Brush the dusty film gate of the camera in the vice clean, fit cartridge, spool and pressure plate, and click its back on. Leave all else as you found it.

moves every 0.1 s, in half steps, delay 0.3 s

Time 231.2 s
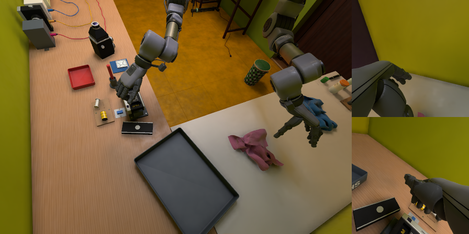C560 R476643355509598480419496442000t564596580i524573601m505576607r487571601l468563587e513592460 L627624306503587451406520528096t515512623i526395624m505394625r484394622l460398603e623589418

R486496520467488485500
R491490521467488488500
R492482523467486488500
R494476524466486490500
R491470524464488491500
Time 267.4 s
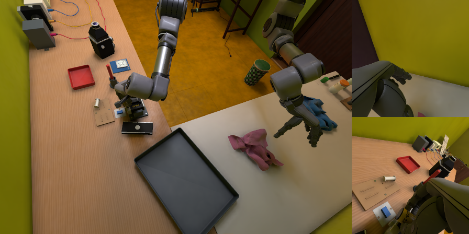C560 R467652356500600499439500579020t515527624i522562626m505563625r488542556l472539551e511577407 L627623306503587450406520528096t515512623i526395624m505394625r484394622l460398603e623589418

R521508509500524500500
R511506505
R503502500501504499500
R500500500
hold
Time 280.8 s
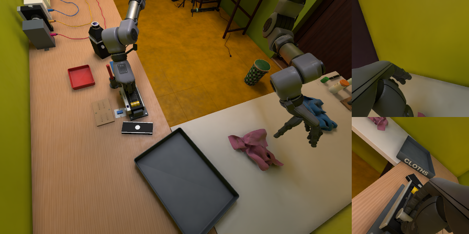C560 R467657378497600499542500409012t515530625i521558625m505557626r488543556l472541551e479581472 L627623306503587450406520528096t515512623i526395624m505394625r484394622l460398603e623589418

Rt500494500i501508500m500508500r500499503l500499502
Ri501509500m500510499r500499505l501498505
Rt500498500m500507499r500499505l501497505
Ri500503500r500499505l501498506
Rt501501500r500499504
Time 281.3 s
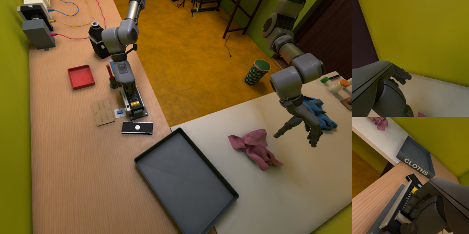C560 R467657378497600499542500409024t514525625i522565625m505564626r488542559l472539553e479581472 L627623306503587450406520528096t515512623i526395624m505394625r484394622l460398603e623589418

R500498500r500498504l500500503
R500488497
R494474492496500502500t500501500
R484464476490504505500r500500501
R472466460482506508500
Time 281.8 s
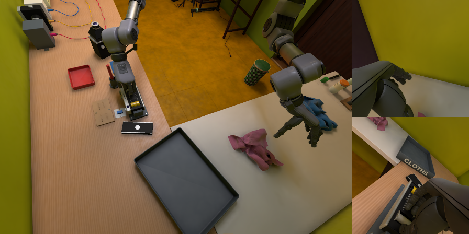C560 R467656378497600499542500409027t515526625i522568625m505568625r489540565l473537559e479581472 L627623306503587450406520528096t515512623i526395624m505394625r484394622l460398603e623589418

R461476439476508511500
R456494431475510512500
R457508432475508512500
R463516443479508510500
R475518460485506508500
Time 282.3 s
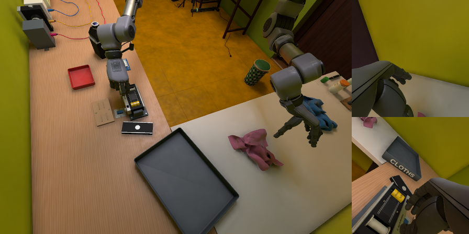C560 R458649366489598483537489408026t515526625i522568625m505568625r489540566l473538559e477580468 L627624306503587450406520528096t515512623i526395624m505394625r484394622l460398603e623589418

R485516475489504506500
R494510489
hold
hold
R499500501
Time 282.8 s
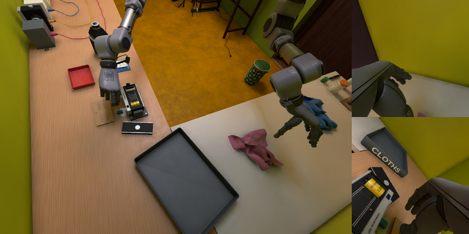C560 R452653356482594472534479408026t515526625i522568625m505568625r489540566l473538559e480583460 L627623306503587450406520528096t515512623i526395624m505394625r484394622l460398603e623589418

R500502500
R500510497506500497500
R503518494513500493500
R507530490519500488500
R510540490524500484500
R511544488526500484500
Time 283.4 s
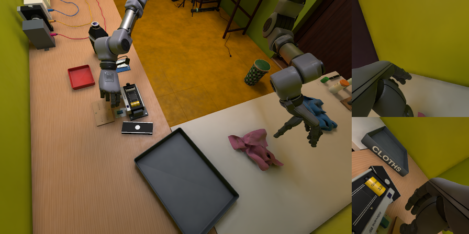C560 R452655355484596476533482407026t515526625i522568625m505568625r489540566l473538559e480583457 L627624306503587450406520528096t515512623i526395624m505394625r484394622l460398603e623589418

R508544488526498484500
R507542490521498487500
R505538491514500491500
R504532498
R503524500
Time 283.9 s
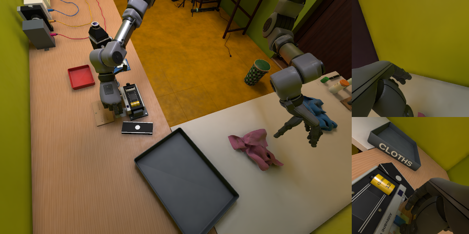C560 R455666353498600497533497406026t515526625i522568625m505568625r489540566l473538559e483582439 L627623306503587450406520528096t515512623i526395624m505394625r484394622l460398603e623589418

R501514501
hold
R499500501
hold
hold
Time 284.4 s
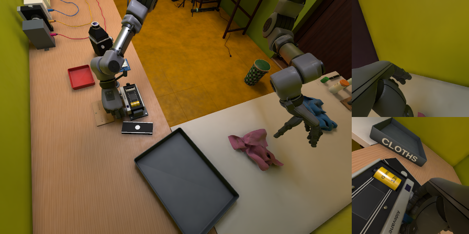C560 R456672353500600500532500405026t515527625i522568625m505568625r489540566l473538559e484581432 L627623306503587450406520528096t515512623i526395624m505394625r484394622l460398603e623589418

hold
hold
R497502500t500499500
hold
Rt499499500
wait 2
Rt499503500i500497500m500497500
Rt499504500i500495500m500495500
Rt500505500
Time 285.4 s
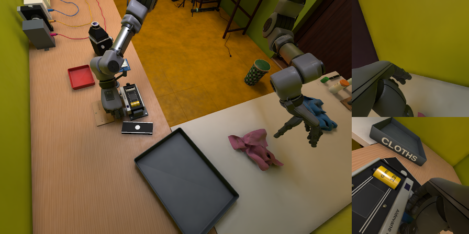C560 R455672353500600500532500405026t515527624i522568625m505568625r489540566l473538559e484581432 L627623306503587450406520528096t515512623i526395624m505394625r484394622l460398603e623589418

Rt500505500i500495500m500495500
Rt500504500i500495500m500495500
Rt500505500i500495500m500495500
Rt500505500i500495500m500495500
Rt500501500i500499500m500499500
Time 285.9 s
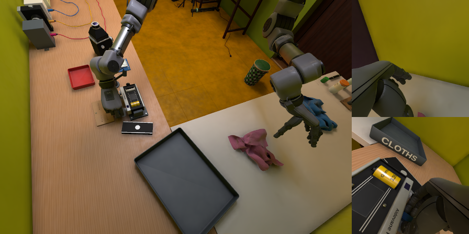C560 R455672353500600500532500405014t515532625i522561625m505561625r489540566l473538559e484581432 L627624306503587450406520528096t515512623i526395624m505394625r484394622l460398603e623589418

Rt501507498i500497499m500497499r500500499
Rt501512496i500495498m500495497r500500497l500500498
Rt501516494i499493497m500493496
Rt501514495r500500497l500500497
R499492499t502515495i499492497m500492497r500500497
R493476496l500500498
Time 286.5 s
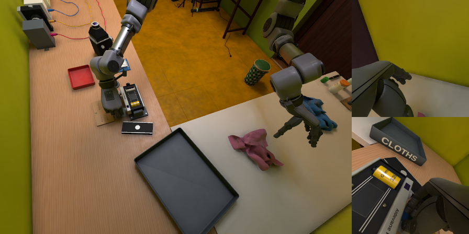C560 R455672353500600500532500405010t515534624i521558625m505558625r489540564l473538558e484581432 L627624306503587450406520528096t515512623i526395624m505394625r484394622l460398603e623589418

R486456495r500500497l500500498
R484442496
R489442500500510500500r500501497l500501498
R494452503501524499500
R503464506501534499500r500501498l500501498
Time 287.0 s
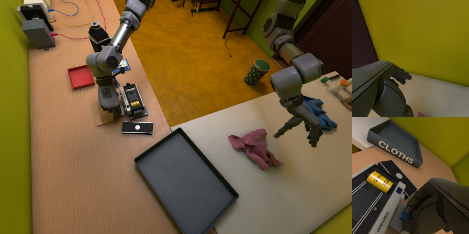C560 R453664352500600499532500405009t515534624i521558625m505558625r489540560l473538555e481581437 L627623306503587450406520528096t515512623i526395624m505394625r484394622l460398603e623589418

R506468505500538500500
R509474508500538500500r500501498l500501498
R510478510500540500500
R513480512500540500500
R516482515500540500500
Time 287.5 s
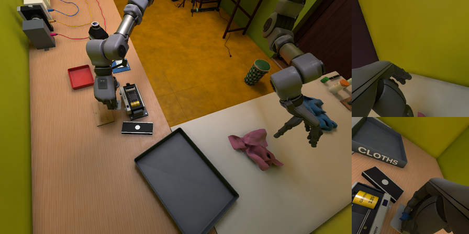C560 R453653354500600500505500400009t515534624i521558625m505558625r488541557l473539552e483584449 L627623306503587451406520528096t515512623i526395624m505394625r484394622l460398603e623589418

R519484515500540500500
R519488515499538501500
R520492516500538500500
R520494516500540500500
R523496516500540500500
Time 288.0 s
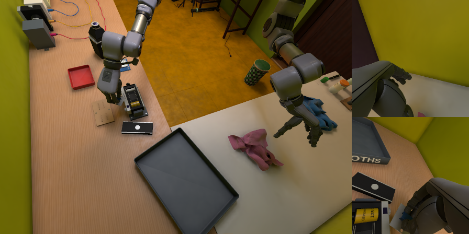C560 R457649358500600500469500405009t515534624i521558625m505558625r488542556l472539551e491588457 L627623306503587450406520528096t515512623i526395624m505394625r484394622l460398603e623589417

R523500516500538500500
R522502518500540500500
R522506518500540500500
R522508515500538500500
R519512515500538500500
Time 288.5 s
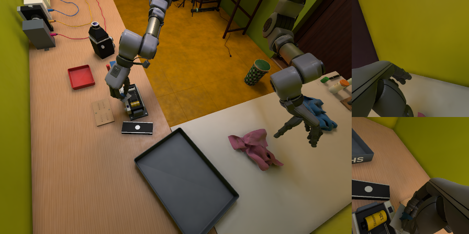C560 R463648362500600500437500422009t515534624i521558625m505558625r488542556l472539551e502591459 L627623306503587450406520528096t515512623i526395624m505394625r484394622l460398603e623589418

R519514515500540500500
R517516514500538500500
R516518512500534500500
R513520512501528501500
R509516508501518501500
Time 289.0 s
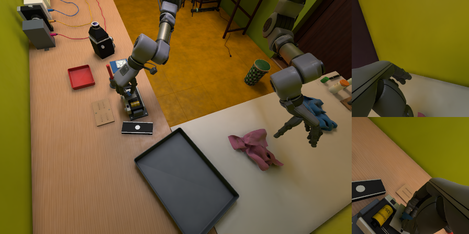C560 R468651366500600499414500449009t515534624i521558625m505558625r488542556l472539551e513592457 L627623306503587450406520528096t515512623i526395624m505394625r484394622l460398603e623589418

hold
hold
hold
hold
hold
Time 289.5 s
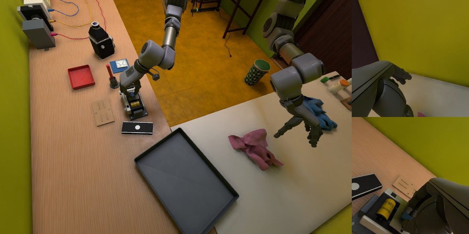C560 R470654368499600500408499462009t515534624i521558625m505558625r488542556l472539551e516593455 L627623306503587450406520528096t515512623i526395624m505394625r484394622l460398603e623589418

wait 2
R500502500500496500500
R501506501499494499500
R501512501
R501516501
R501512499
R500504500
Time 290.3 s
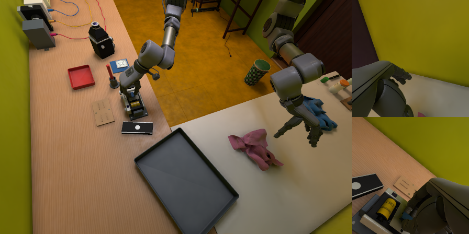C560 R470655368500600499409500459009t515534624i521558625m505558625r488542556l472539551e516593456 L627624306503587450406520528096t515512623i526395624m505394625r484394622l460398603e623589418

hold
hold
Rt500511497i500494498m500494497r500501500l500501500
Rt500504499i500498499m500498499
Rt500499500i500501500m500501500r500499500l500499500
Rr500499500l500499500
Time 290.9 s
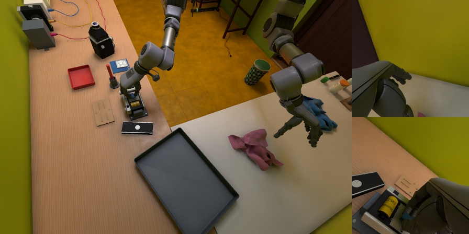C560 R470657368500600499409500459009t515534624i521558625m505558625r488542556l472539551e516593456 L627623306503587450406520528096t515512623i526395624m505394625r484394622l460398603e623589418

Rt500499500i500501500m500501500
Ri500501500m500501500
Rt500497500i500503500m500503500
Rt500496500i500503500m500504500
Rt500495500m500503500
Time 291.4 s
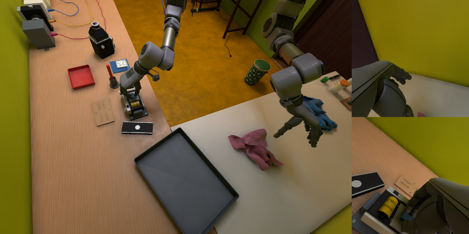C560 R470657368500600499409500459013t515532624i522560625m505560626r488542556l472539551e516593456 L627623306503587450406520528096t515512623i526395624m505394625r484394622l460398603e623589418

Rt500495500m500501500
Rt500495500
hold
Rt500495501
hold
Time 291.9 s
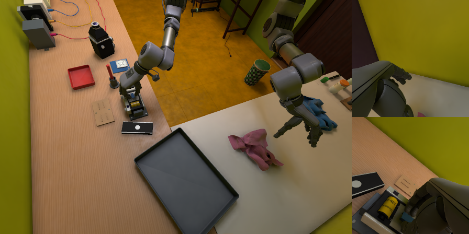C560 R470657368500600499409500459019t515530623i522563625m505563626r488542556l472539551e516593456 L626623306503587450406520528096t515512623i526395624m505394625r484394622l460398603e623589418

hold
R501488499501496499500t500490501i500505500m500505500r500499504l500499504
R503472497500490500500t500485501i501509500m500509500r500499507
R501460493500480500500t500484500i501511500m500512500r500499508l500500506
R500458486501470501500t500491500i501512500m500512500r500499506l500499505
R501460479501466501500t500493500i501511500m500511500
R502464472499464501500t500493500i501511500m500511500r500500502
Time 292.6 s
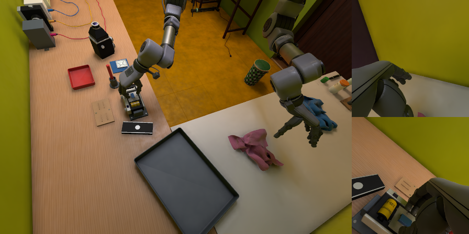C560 R471652367500600500412500452040t515516624i523571625m505571626r489540562l473538555e515593457 L627623306503587450406520528096t515512623i526395624m505394625r484394622l460398603e623589418

R500468467497464500500t500491500i501511500m500511500l500500501
R500474465500464500500t500492500i501510500m500510500
R502480460500462500500
R503484456500464500500
R503488456499464499500
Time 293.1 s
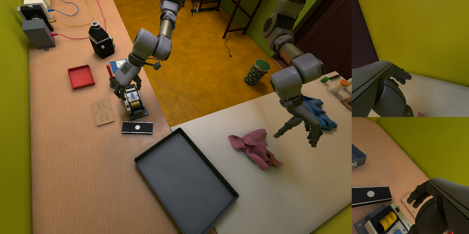C560 R471643360499600500432499427069t515505624i524588625m505589626r489540566l473538559e510592457 L627624306503587450406520528096t515512623i526395624m505394625r484394622l460398603e623589418

R503490456499464499500
R502496458499464501500
R502498455499464501500
R502502455500464500500
R503504456499466499500
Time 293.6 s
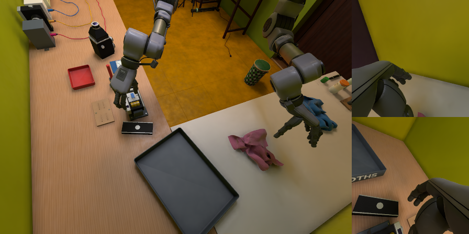C560 R471640348499600499460499408074t515502624i525591625m505592626r489540566l473538559e505591449 L627624306503587450406520528096t515512623i526395624m505394625r484394622l460398603e623589418

R503506456499464499500
R503508459500466500500
R502510466500472500500
R501510476500480500500
R500506489500488500500
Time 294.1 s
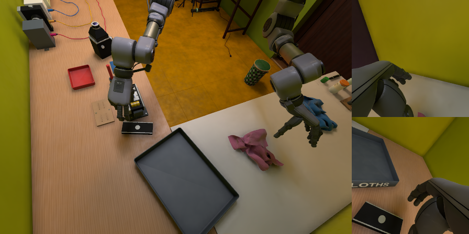C560 R472641337500600499491499400074t515502624i525591625m505592626r489540566l473538559e500588438 L627623306503587450406520528096t515512623i526395624m505394625r484394622l460398603e623589418

hold
hold
hold
R504514498
R510532498
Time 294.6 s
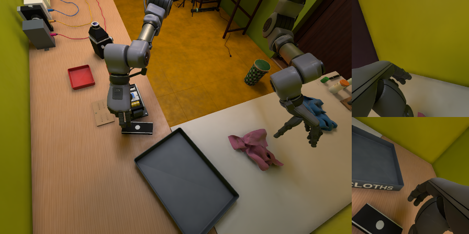C560 R472643333500600499502499400074t515502624i525591625m505592626r489540566l473538559e498587433 L627623306503587450406520528096t515512623i526395624m505394625r484394622l460398603e623589418

R517554500
R520570499497502500500
R521580498
R524580498
R517566497
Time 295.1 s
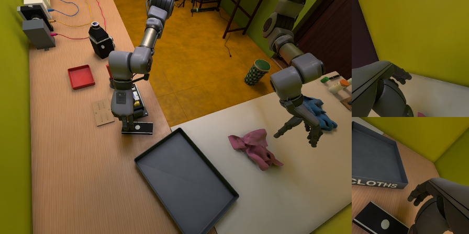C560 R475653333500600498501498400074t515502624i525591625m505592626r489540566l473538559e502587431 L627623306503587450406520528096t515512623i526395624m505394625r484394622l460398603e623589418

R511552500
R503536500
R500524500
R500512500
hold
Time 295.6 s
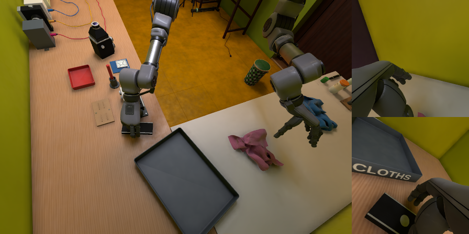C560 R479669333500600498500498400074t515502624i525591625m505592626r489540566l473538559e505585424 L627623306503587450406520528096t515512623i526395624m505394625r484394622l460398603e623589418

hold
R500500500
Rt500502500i500498500m500499500
Rt500505500i499495500m500495500
hold
Rt500505500i499495500m500495500
Rt500505500i500495500m500495500
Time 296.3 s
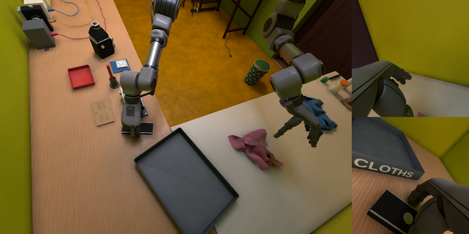C560 R479671333500600498500498400071t515504624i524589625m505590626r489540566l473538559e505585423 L627623306503587450406520528096t515512623i526395624m505394625r484394622l460398603e623589418

Ri500495500m500495500
Rt500504500i500495500m500495500
Rt500504500i500495500m500495500
Rt500499500i500495500m500494500
Rt500504500i500498500m500498499
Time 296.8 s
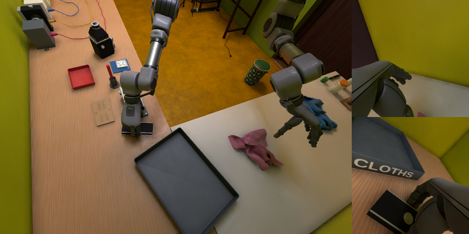C560 R479671333500600498500498400057t515510624i524582625m505582626r489540566l473538559e505585423 L627623306503587450406520528096t515512623i526395624m505394625r484394622l460398603e623589418

Rt501515498i500495499m500494498r500500498l500500498
Rt501527496i499491499m500491497r500500497
R500498500t502528495i499488498m500489497l500500497
R500482500t502528495i499486498m500486497r500500497
R499462501i499485498r500500497l500500498
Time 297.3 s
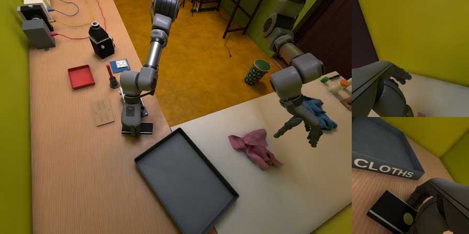C560 R479671333500600498500498400053t515512624i523580625m505580625r489540564l473538558e505585423 L627623306503587450406520528096t515512623i526395624m505394625r484394622l460398603e623589418

R499434504500502500500l500500498
R497414506500506500500r500500497l500500498
R496412510500518500500
R495422514500530500500r500501497l500501498
R495434520501536499500
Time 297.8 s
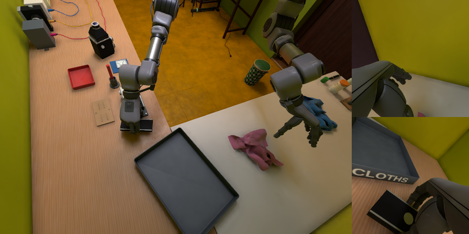C560 R479658333500600497499497400052t515512624i523579625m505579625r489540560l473538555e505588431 L627623306503587450406520528096t515512623i526395624m505394625r484394622l460398603e623589418

R495438523500538500500
R494444530500538500500r500501499l500501498
R494450536500538500500
R490458543500538500500
R486468550501538501500t503528495r500501499l500501499
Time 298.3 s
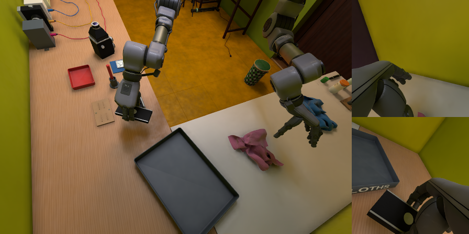C560 R477640339499600497468497405052t515512624i523579625m505579625r488541557l473539553e509591441 L627623306503587450406520528096t515512623i526395624m505394625r484394622l460398603e623589418

R485486557503538500500
R486502558501538499500
R487518557500536500500
R487530554500538500500
R490538548500538500500
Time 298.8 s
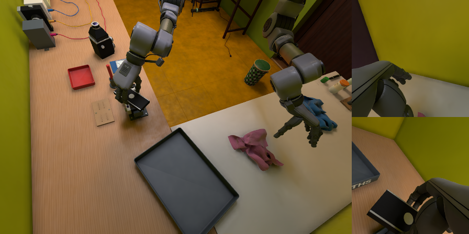C560 R474634353499600498437498422052t515512624i523579625m505579625r488543556l472540551e512592451 L627623306503587450406520528096t515512623i526395624m505394625r484394622l460398603e623589418

R490546543501538501500
R491552536501536501500
R492554529500536500500
R495546520500528500500
R497534511500518500500
